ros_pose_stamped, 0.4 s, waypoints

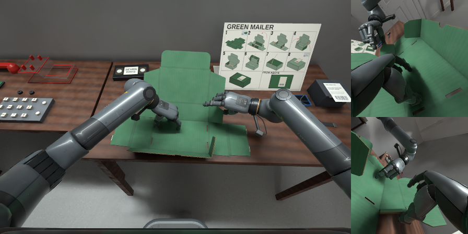R 564 -160 90, 45 51 -73, 9 79 61, 51, tips 16 0 123, 28 90 125, 6 44 75, -13 40 67. L 521 28 19, 1 -1 -100, 6 100 -1, 46, tips 19 -2 124, 27 -86 125, 6 -44 73, -13 -41 65. Base. Head 0 54. Camera 118 -1 639, 59 0 -81, 0 -100 0
right_pose: {position: {x: 0.5642, y: -0.1598, z: 0.0898}, orientation: {x: 0.118, y: 0.923, z: 0.304, w: 0.205}}
right_gripper: {position: 0.0510}
right_thumb: {thumb_x: 0.0156, thumb_y: -0.0004, thumb_z: 0.1230}
right_index: {index_x: 0.0275, index_y: 0.0905, index_z: 0.1250}
right_middle: {middle_x: 0.0056, middle_y: 0.0438, middle_z: 0.0751}
right_ring: {ring_x: -0.0131, ring_y: 0.0404, ring_z: 0.0666}
left_pose: {position: {x: 0.5214, y: 0.0277, z: 0.0187}, orientation: {x: 0.030, y: 1.000, z: -0.007, w: 0.003}}
left_gripper: {position: 0.0461}
left_thumb: {thumb_x: 0.0195, thumb_y: -0.0023, thumb_z: 0.1235}
left_index: {index_x: 0.0271, index_y: -0.0858, index_z: 0.1254}
left_middle: {middle_x: 0.0056, middle_y: -0.0439, middle_z: 0.0732}
left_ring: {ring_x: -0.0132, ring_y: -0.0408, ring_z: 0.0649}
base: {forward: 0.0000, left: 0.0000, turn_left: 0.000}
head: {pan: 0.001, tilt: 0.949}

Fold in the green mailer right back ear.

right_pose: {position: {x: 0.5612, y: -0.0887, z: 0.0996}, orientation: {x: 0.119, y: 0.923, z: 0.307, w: 0.199}}
right_gripper: {position: 0.0467}
right_thumb: {thumb_x: 0.0176, thumb_y: 0.0035, thumb_z: 0.1240}
right_index: {index_x: 0.0277, index_y: 0.0909, index_z: 0.1252}
right_middle: {middle_x: 0.0056, middle_y: 0.0438, middle_z: 0.0752}
right_ring: {ring_x: -0.0132, ring_y: 0.0404, ring_z: 0.0664}
left_pose: {position: {x: 0.5229, y: 0.0303, z: 0.0072}, orientation: {x: 0.031, y: 0.999, z: -0.009, w: 0.000}}
left_thumb: {thumb_x: 0.0165, thumb_y: -0.0028, thumb_z: 0.1236}
left_index: {index_x: 0.0271, index_y: -0.0885, index_z: 0.1255}
left_middle: {middle_x: 0.0056, middle_y: -0.0439, middle_z: 0.0733}
left_ring: {ring_x: -0.0132, ring_y: -0.0408, ring_z: 0.0643}
base: {forward: 0.0000, left: 0.0000, turn_left: 0.001}
head: {pan: -0.017, tilt: 0.951}
